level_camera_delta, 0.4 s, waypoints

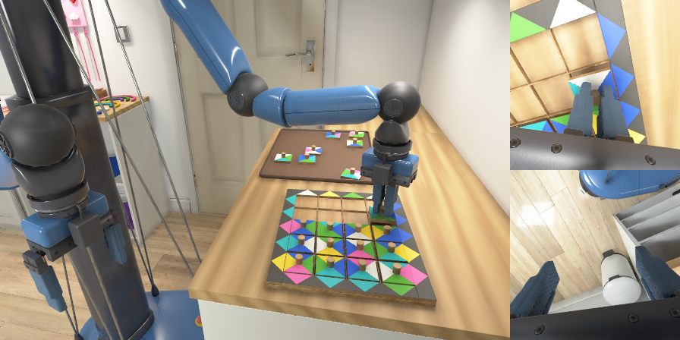R -266 346 373, 0 100 0, 49 0 87, 94. L 249 388 584, 0 100 0, 77 -1 -63, 12. Base. Camera 430, -2 44 90, 100 5 0

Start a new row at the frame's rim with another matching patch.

R500500500 L501508501500497500494 B500500500
